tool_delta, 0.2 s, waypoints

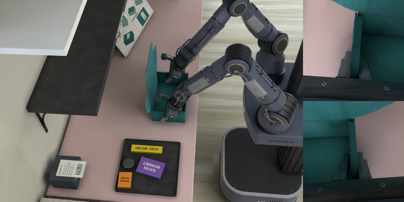R -21 1381 1225, -45 89 13, 11 -9 99, 14. L -48 1388 986, -44 90 5, 13 1 99, 9. Base. Camera 1412, -6 78 62, 100 7 0

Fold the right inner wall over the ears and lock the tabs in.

R491498517499499500496 L499500504500503500496 B500500500
